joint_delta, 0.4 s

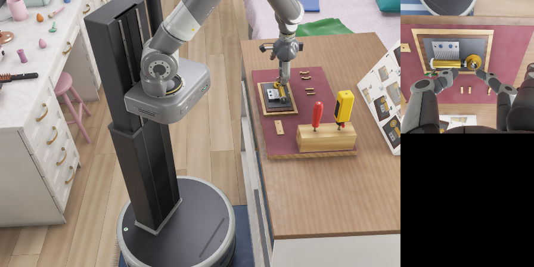R joints -32 35 29 111 -37 48 -55, 340 422 114, 0 0 -100, -49 87 0, 40, tips 0 -32 176, 30 125 157, 0 31 178, -30 124 157. Torso joints 832. Base. Camera 775 -868 1066, -41 61 -68, 86 51 -6

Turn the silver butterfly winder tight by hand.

R545487514530497486430502t500501500i500500500m500501500r500500500 B500500500
